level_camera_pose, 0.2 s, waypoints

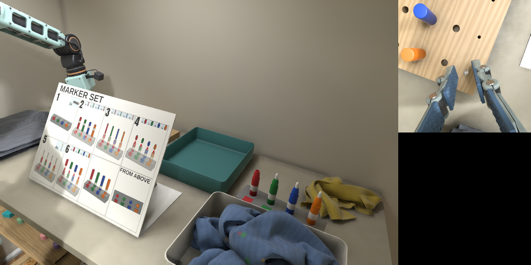R -369 414 904, 24 97 1, 4 0 -100, 26. Base. Camera 494, 3 44 90, 100 -6 0
R408603476524597501504500400026 B500500500

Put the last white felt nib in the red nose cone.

R408608476524597501504500400026 B499499500
